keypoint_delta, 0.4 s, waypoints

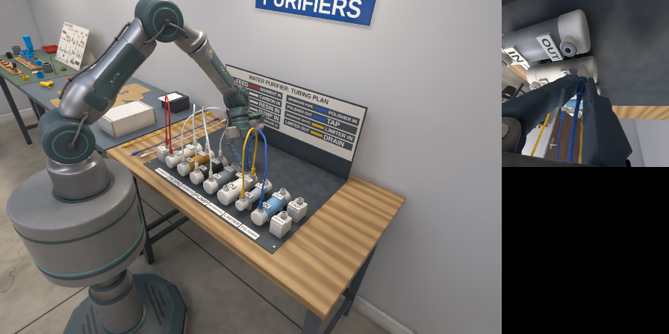R 10 638 930, 19 87 -46, 94 -3 33, 12. Base. Camera 727, 2 57 82, 100 -4 0

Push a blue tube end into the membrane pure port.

R500519500510501505487502498 B500500500
